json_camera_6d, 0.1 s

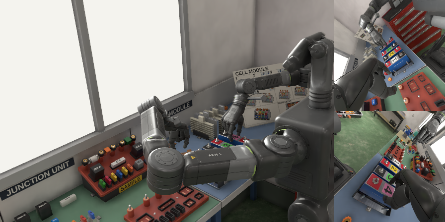R 294 111 1530, 9 91 40, -71 34 -62, 19, tips 14 24 124, 15 72 125, 6 45 63, -10 43 56, -22 41 51. L 48 137 1313, 8 91 42, -71 35 -61, 24, tips 15 -19 124, 15 -74 126, 6 -43 74, -10 -40 66, -22 -39 59. Base. Camera 1724, -8 -91 -41
{"right": {"position": [0.294, 0.111, 1.530], "rotation": [0.703, 0.226, -0.674, -0.705, 0.343, -0.620], "gripper": 0.019, "thumb": [0.014, 0.024, 0.124], "index": [0.015, 0.072, 0.125], "middle": [0.006, 0.045, 0.063], "ring": [-0.010, 0.043, 0.056], "little": [-0.022, 0.041, 0.051]}, "left": {"position": [0.048, 0.137, 1.313], "rotation": [0.698, 0.244, -0.673, -0.711, 0.347, -0.612], "gripper": 0.024, "thumb": [0.015, -0.019, 0.124], "index": [0.015, -0.074, 0.126], "middle": [0.006, -0.043, 0.074], "ring": [-0.010, -0.040, 0.066], "little": [-0.022, -0.039, 0.059]}, "base": [0.000, 0.000, 0.000]}

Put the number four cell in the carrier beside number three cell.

{"right": {"position": [0.295, 0.120, 1.535], "rotation": [0.702, 0.225, -0.675, -0.706, 0.343, -0.620], "gripper": 0.004, "thumb": [0.020, 0.066, 0.105], "index": [0.022, 0.028, 0.104], "middle": [0.006, 0.045, 0.063], "ring": [-0.011, 0.043, 0.055], "little": [-0.021, 0.041, 0.051]}, "left": {"position": [0.049, 0.137, 1.313], "rotation": [0.698, 0.244, -0.673, -0.711, 0.347, -0.612], "gripper": 0.025, "thumb": [0.015, -0.018, 0.125], "index": [0.015, -0.074, 0.126], "middle": [0.006, -0.043, 0.073], "ring": [-0.010, -0.040, 0.066], "little": [-0.021, -0.039, 0.059]}, "base": [0.000, 0.000, 0.000]}
